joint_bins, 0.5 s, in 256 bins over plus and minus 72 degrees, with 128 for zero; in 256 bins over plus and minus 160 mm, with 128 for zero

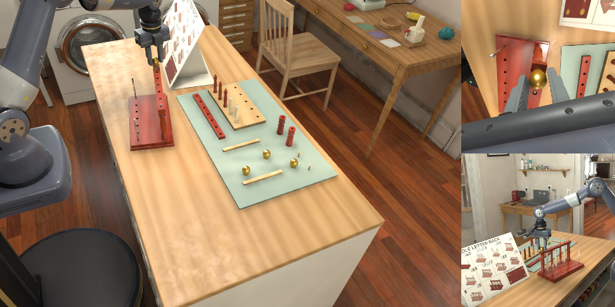R joints -31 47 61 0 73 -72, 537 288 185, 0 -1 -100, 97 24 -1, 31. Torso joints 575. Base. Camera 288 -871 891, 31 63 -71, 91 -40 4

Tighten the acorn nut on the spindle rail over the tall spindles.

128 128 128 128 128 22 71 128 128 128 128
